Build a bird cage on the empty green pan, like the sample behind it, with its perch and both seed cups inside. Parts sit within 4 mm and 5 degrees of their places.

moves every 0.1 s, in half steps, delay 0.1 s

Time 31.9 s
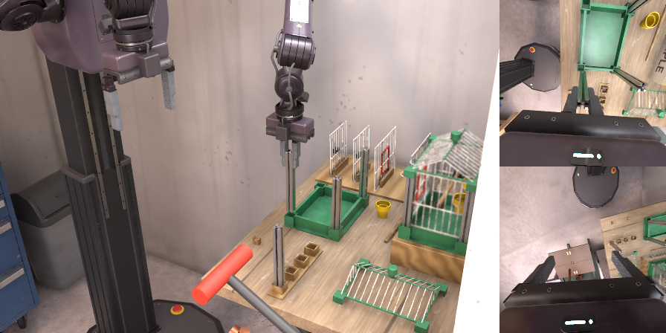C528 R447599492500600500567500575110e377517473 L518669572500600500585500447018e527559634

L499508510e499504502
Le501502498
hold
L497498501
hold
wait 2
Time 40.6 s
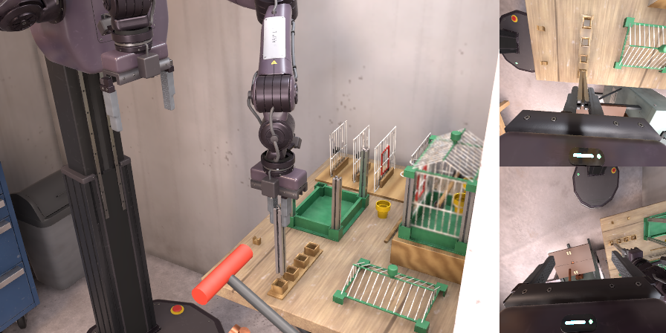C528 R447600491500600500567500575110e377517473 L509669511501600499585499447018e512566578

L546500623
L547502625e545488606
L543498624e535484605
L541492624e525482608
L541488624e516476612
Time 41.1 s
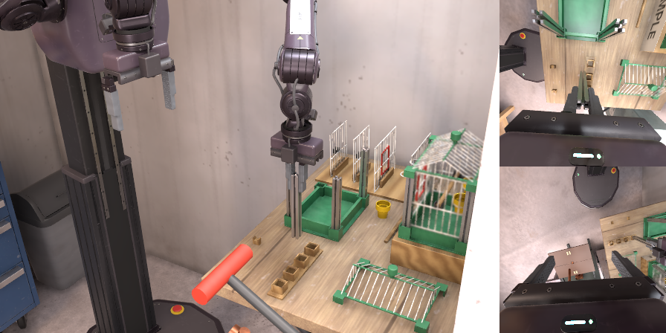C528 R448599492500600500567500575110e376517473 L521668543500600499585500447018e526561608

L541488624
L539492625
L538496627
L537500624
L534504621e472488592
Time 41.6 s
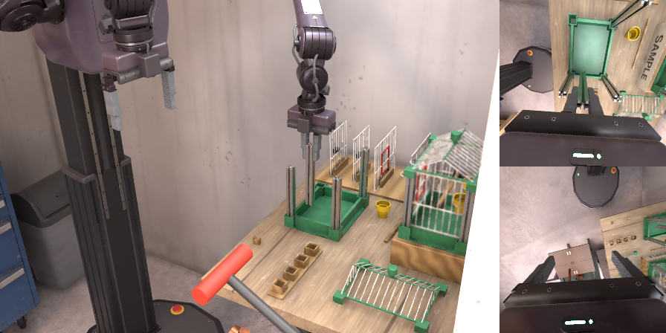C528 R447599492500600500567500575110e376518473 L532666578499600500585500447018e526557641

L528506611
L524506597
L521508582
L517512562
L510514543
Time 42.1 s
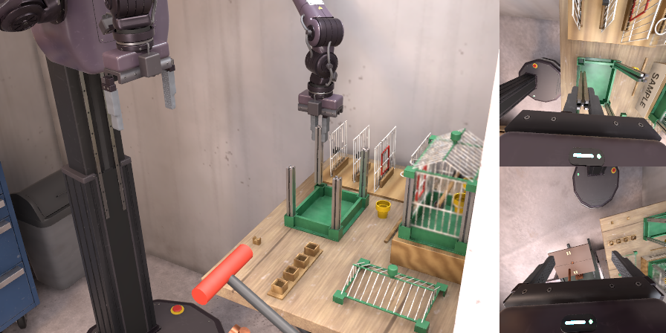C528 R448599492500600500567500575110e377518473 L540668607499600500585500447018e517556663

L504514526
L500508513
hold
L496496499500498500500
hold
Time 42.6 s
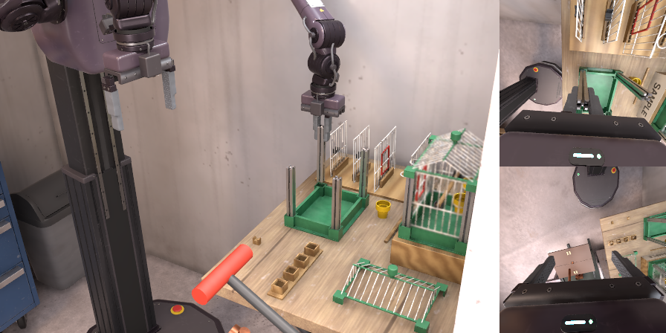C528 R448599492500600500567500575110e377518473 L542671613499600500585500447018e515556666

hold
hold
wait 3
L495498496
L494496494
L495496496
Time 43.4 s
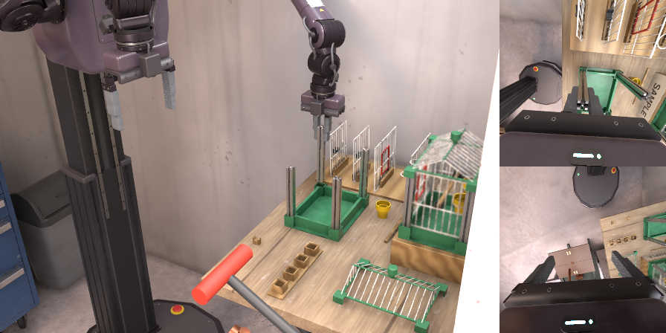C528 R448599492500600500567500575110e377518473 L542671613499600500585501447018e515556666

hold
hold
L499502502501502498500
L501506504
L499512504
L497520501
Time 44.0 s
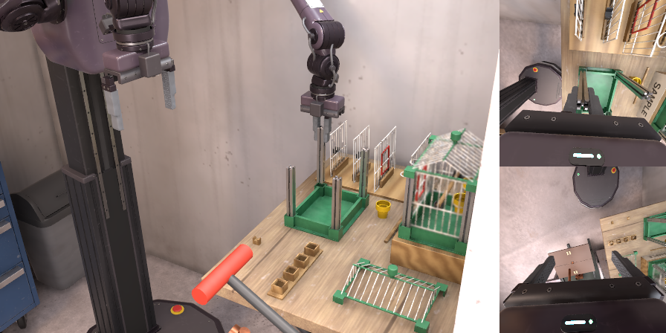C528 R448599492500600500567500575110e377518473 L542672613500600500585500447018e515556666

L496526501
L496528499
L498526499
L497522501
L496514501
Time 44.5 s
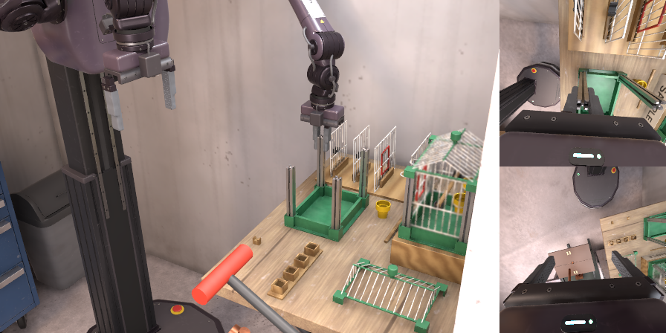C528 R448599492500600500567500575110e377518473 L542679613500600500585500447018e517558662

L498506499e502510494
L498500499e501508496
Le501504496
hold
hold
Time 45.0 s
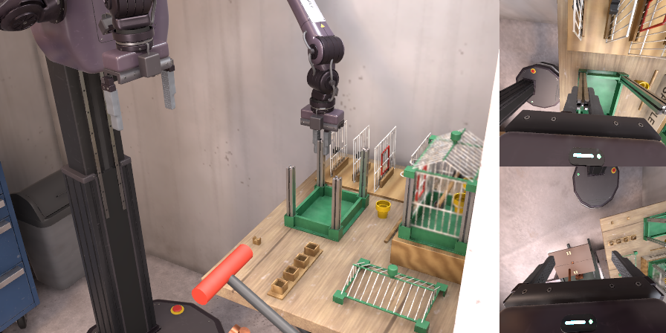C528 R447599492500600500567500575110e377517473 L542681613500600500585500447018e518560661

L497498501500500500516
hold
hold
L496496499
L496496499
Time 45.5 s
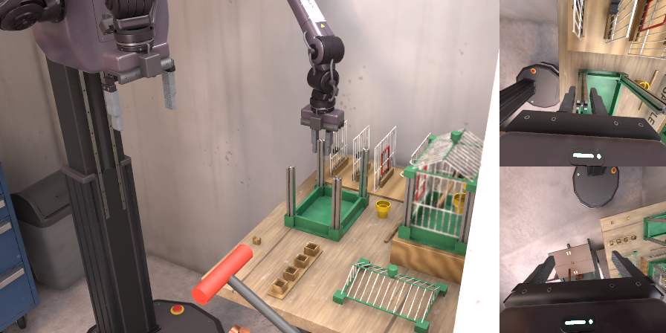C528 R448599492500600500567500575110e377517473 L542681613500600500585500447034e517560662

hold
hold
hold
hold
hold
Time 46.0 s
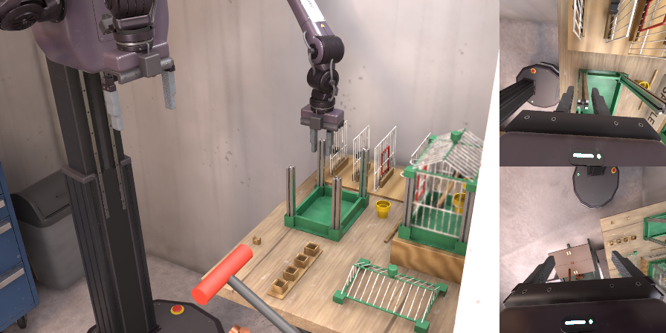C528 R448599492500600500567500575110e377517473 L542681613500600500585500447034e517560662

L497480501
L497458501501500498492
L499440504
L504434514
L519456539
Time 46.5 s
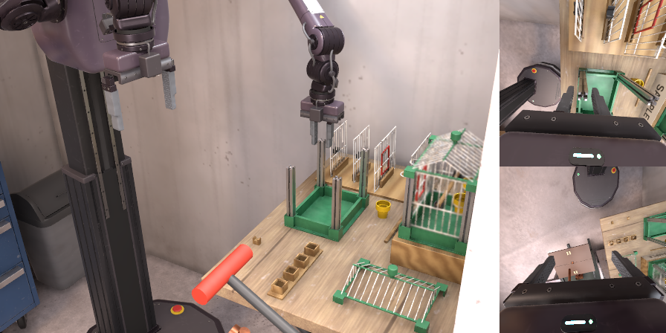C528 R448599492500600500567500575110e377517473 L542673614501600500585500447034e515558666

L532488566500500500500
L538508587499500497500
L539514598497498495500
L534514594497498495500
L528512580499500496500
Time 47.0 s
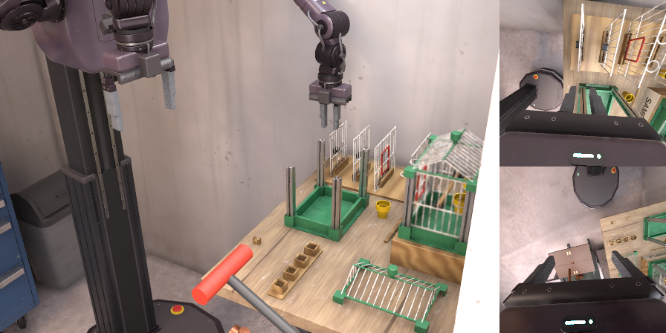C528 R448599492500600500567500575110e377517473 L551670632502600499585498447026e507556676

L523508561
L519506546499500497500
L513510531
L507514519501500498500
L502508507
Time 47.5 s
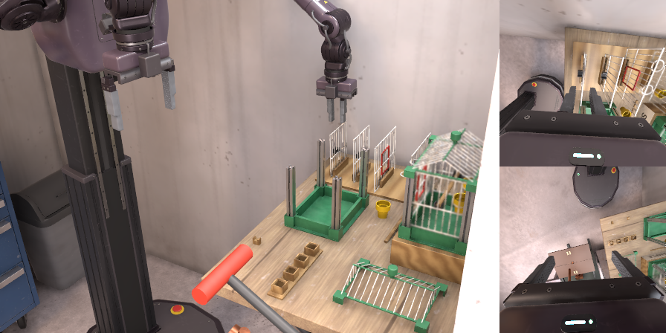C528 R448599492500600500567500575110e377517473 L558673649504600498585495447026e505555678

hold
L496498499
hold
L496498501
hold
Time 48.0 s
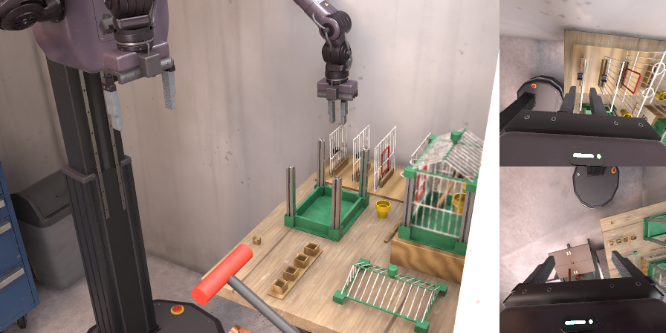C528 R448599492500600500567500575110e377517473 L558675649505600498585495447026e505556678

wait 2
L498506499
L499516497499500502500
L499528497
L499534497
L501538498
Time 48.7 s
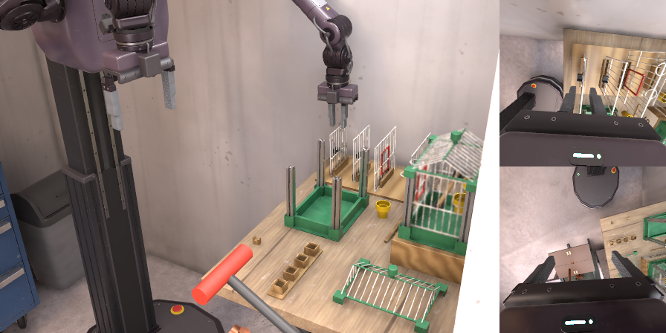C528 R448599492500600500567500575110e377517473 L559679649504600498585496447026e508557675

L498538499501500498474
L498528499
L498516499
hold
L497500501
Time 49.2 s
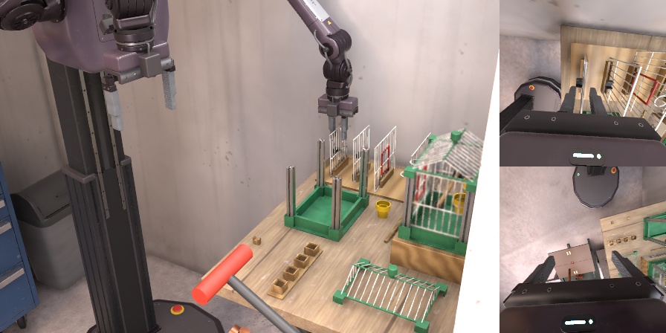C528 R448599492500600500567500575110e377517473 L559688649504600498585495447023e512560670

L497498501
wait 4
L497498501
hold
hold
L497478503
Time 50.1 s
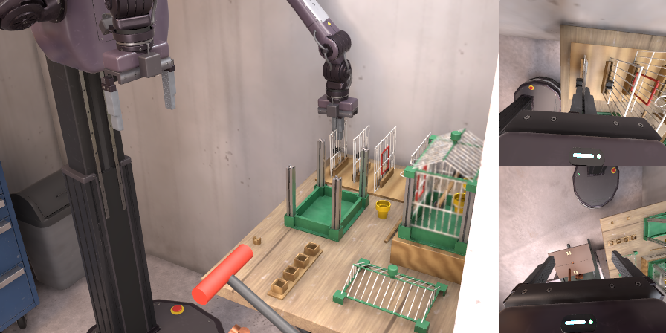C528 R448599492500600500567500575110e377517473 L559688649504600498585495447002e512560670

L496452501
L490416491500500500500
L487396481500504500500
L490384465500508500500
L494382450499514502500
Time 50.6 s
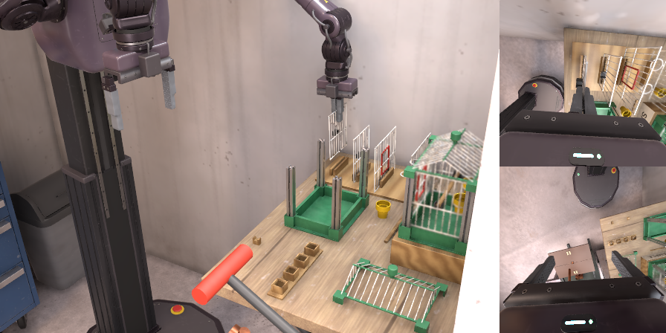C528 R447599492500600500567500575110e376517473 L558669647505600498584495445002e504555678

L510390434501524503500
L524402422501534503500
L529420404501548503500
L525438393501560503500
L494458385501568503500e555496435
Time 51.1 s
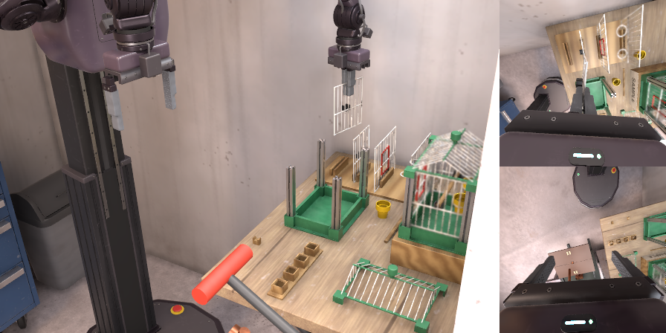C528 R448599492500600500567500575110e377517473 L563643626502600498561497421002e507554676

Re504496501 L459472383502570501500e544492440
L437482386502568501500e538494445
L427490392502566501500e535498442
L424498393500564500500e534494437
L426502394500562500500e534480425
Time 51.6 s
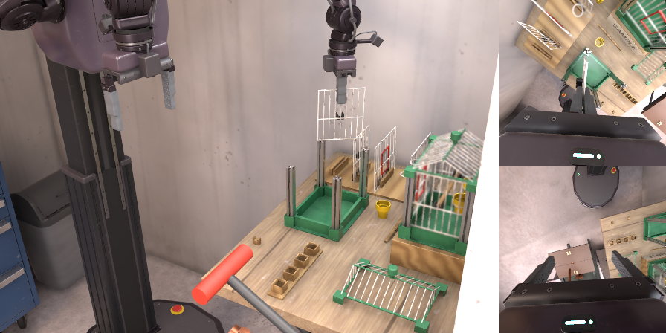C528 R447599492500600500567500575110e376517473 L550638594500600500500500400002e518553661

L436504403500556500500e532466416
L442506415500548500500e525466418
L452508431499538502500
L462508446500532500500
L473510465500522500500
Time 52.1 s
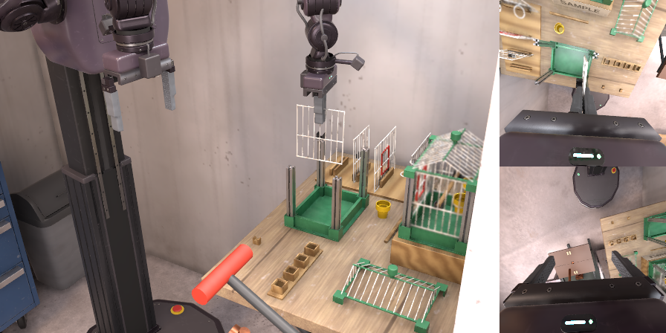C528 R448600491500600500567500575110e377517474 L535640570500600501455500411002e526546641

L481512480498512499500
L490508491498506499500
hold
hold
hold
hold
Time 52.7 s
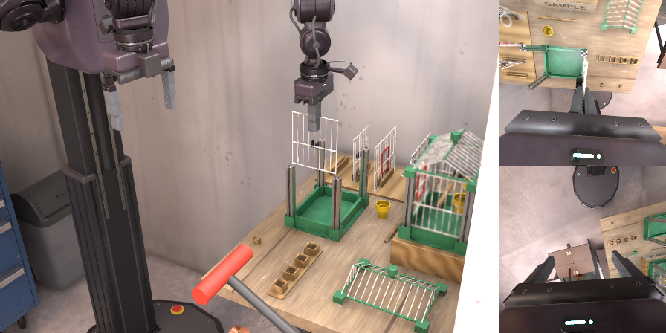C528 R448599492500600500567500575110e377517474 L532642566500600500447500415002e527547635

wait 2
L497500501
L499504502
L500512500
L498518499
L497520501
L497522501
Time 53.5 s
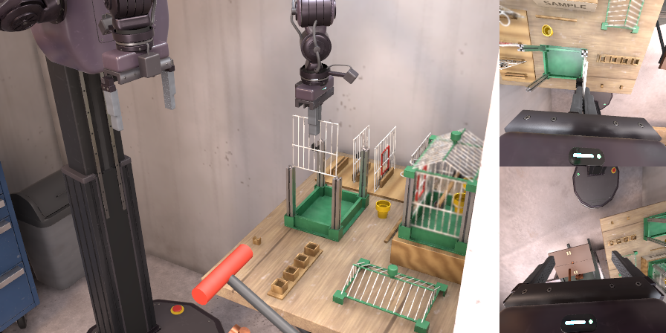C528 R447599492500600500567500575110e377517474 L532645566500600500447500415002e527548634

L497524501
L497528501
L497540501
L497556501
L497574501
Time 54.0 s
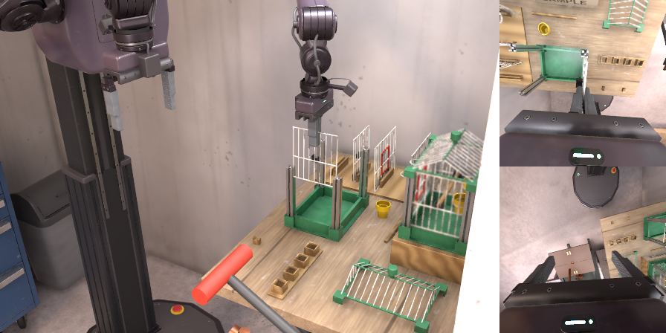C528 R447599492500600500567500575110e377517474 L532652566500600500447500415002e528552632

L499584502e501538471
L497582501e499534468
L497572501e498530472
L497552501
L497532501
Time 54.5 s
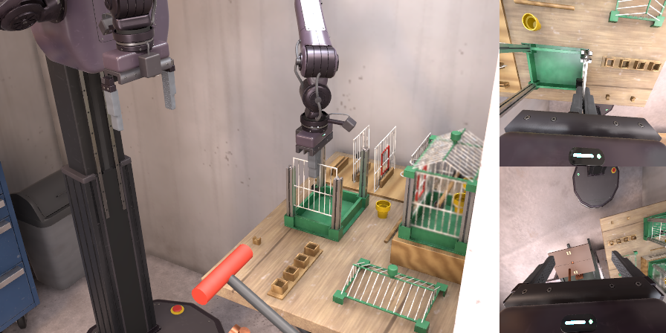C528 R448600492500600500567500575110e377517473 L532676566500600500447500415002e528561625

L497518501
L498510499
hold
hold
hold
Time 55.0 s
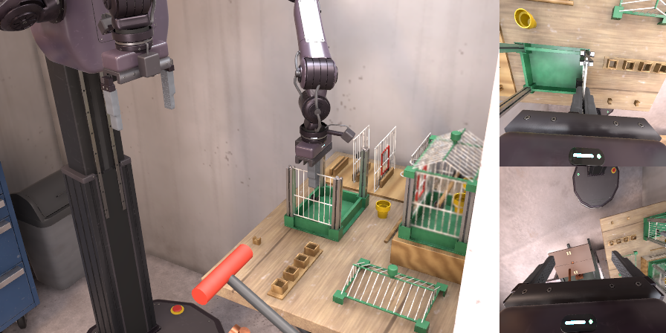C528 R447599492500600500567500575110e377517473 L532681566501600500447501415002e527564623

L499500502499500502518
L499498502
hold
hold
hold
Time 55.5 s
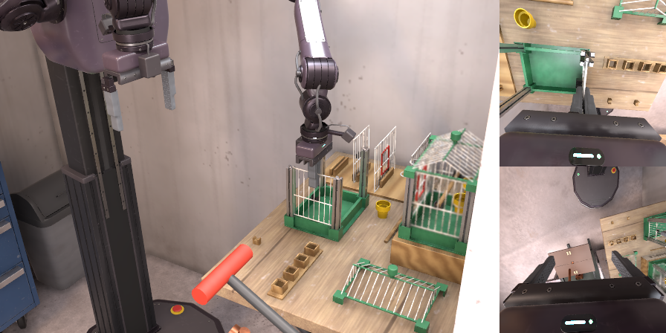C528 R448600492500600500567500575110e377517473 L532681566500600500447500415002e527564624

L497498501
hold
hold
L497478501
L499456502500498500506
L502436507500496500500
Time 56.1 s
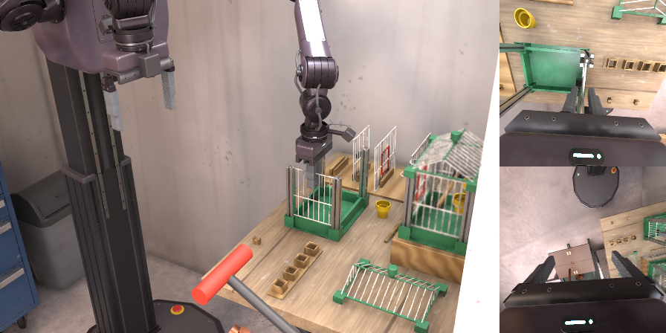C528 R448599492500600500567500575110e377517473 L532679566500600500447500415020e527563624

L507428519500492500500
L524448545500476500500
L540476573500458500500
L553498594498444499500
L560510604497438501500e483496570
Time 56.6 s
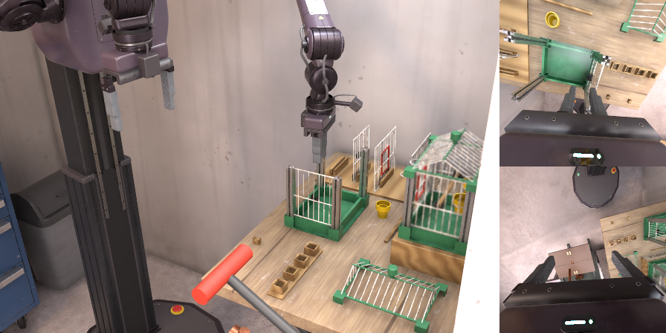C528 R447599492500600500567500575110e376517473 L538665575500600500464500407026e527557638

L563510607497436501500e477498568
L562506605498434499500e474502565
L556508609498432499500e477502554
L555510607498434499500
L556510605499436497500
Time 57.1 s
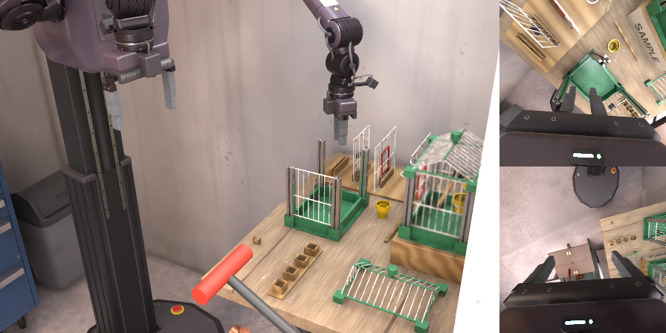C528 R448599492500600500567500575110e377517473 L555668605500600497526497403026e520557658

L552512604499438497500
L549510593499444497500
L542508580501450498500
L535506563501460498500
L525506548501470498500
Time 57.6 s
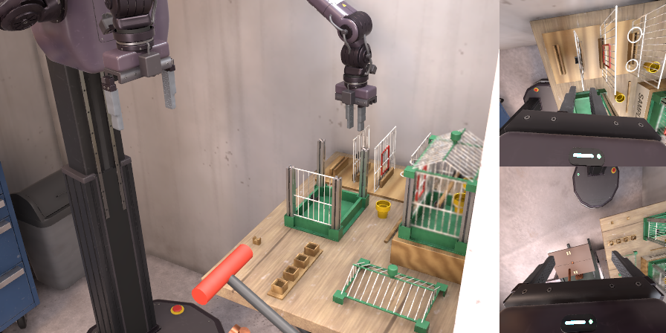C528 R448599492500600500567500575110e377517473 L569672632503600497574496433026e515558666

L517510533501480498500
L509514519500488500500
L503508509500494500500
hold
hold
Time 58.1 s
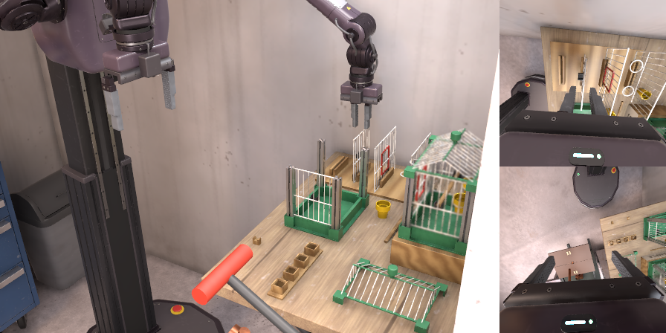C528 R448599492500600500567500574110e377517473 L574675640504600497585495447026e516559664

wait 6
L496498499
hold
hold
hold
L497506497
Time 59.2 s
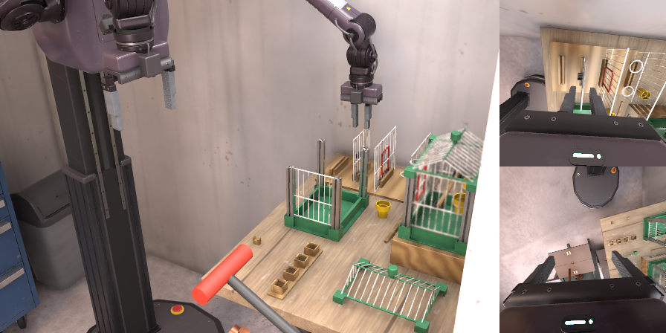C528 R448599492500600500567500575110e377517473 L574675640504600498585495447026e516559664

L497516495
L497526497
L498534499
L499538497
L498536499499500497474
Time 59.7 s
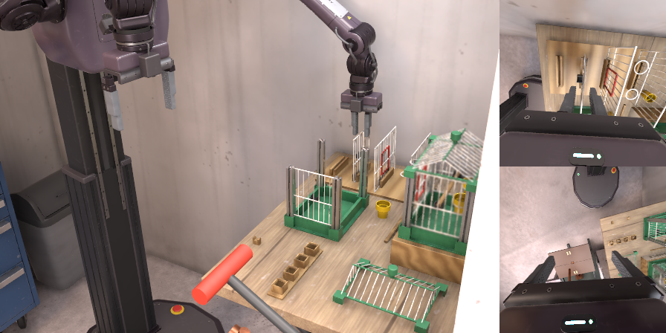C528 R448599492500600500567500575110e377517473 L575682639504600498585495447026e518562661

L498528499
L498518499500500500500
L498506499
hold
hold
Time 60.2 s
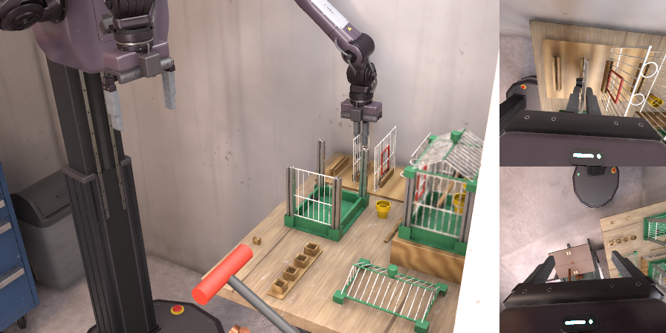C528 R448599492500600500567500575110e377517473 L575688639504600497585495447005e519566657

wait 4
L497496501
hold
hold
L496474501
L494450500501498498500e496472520
L488422492501484498500
L481416481500466500500
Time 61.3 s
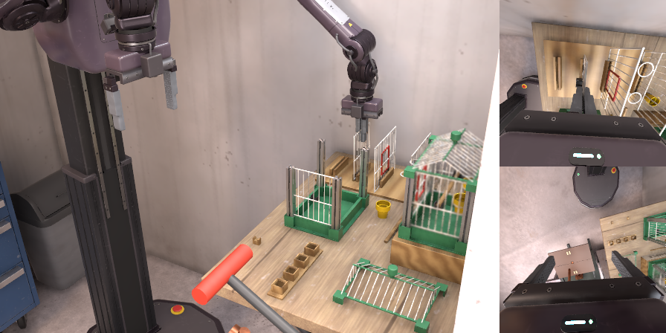C528 R448599492500600500567500575110e376517473 L575683639504600498585495447002e518563660

L475422467499442502500
L469432451499420502500
L466428441501410504500
L464418441501408504500
L468416446499408504500
